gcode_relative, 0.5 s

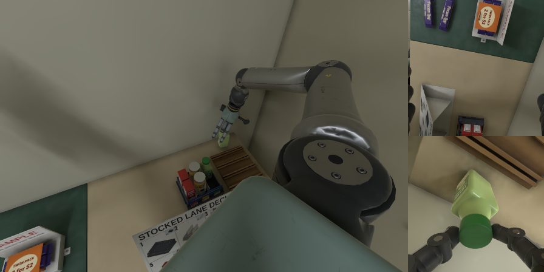R 484 -604 153, 19 4 -98, -24 97 -1, 28, tips 0 -24 144, 23 89 140, 0 22 146, -23 90 139. L 542 240 516, 0 0 -100, 97 -26 0, 126, tips 0 76 145, 23 -74 147, 0 -74 147, -23 -74 147. Base. Head -46 47. Camera 112 -60 799, 47 -48 -74, -72 -70 0

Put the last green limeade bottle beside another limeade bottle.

T1 G91 G1 X-72.8 Y71.6 Z72.6 A0.4 B-0.2 C36.7 S13.2
T1 M100 (index) 0.0 -9.0 4.2
T1 M100 (middle) 0.0 0.1 -0.9
T1 M100 (ring) 0.0 -1.8 1.3
T2 G91 G1 X-1.0 Y0.3 Z0.3
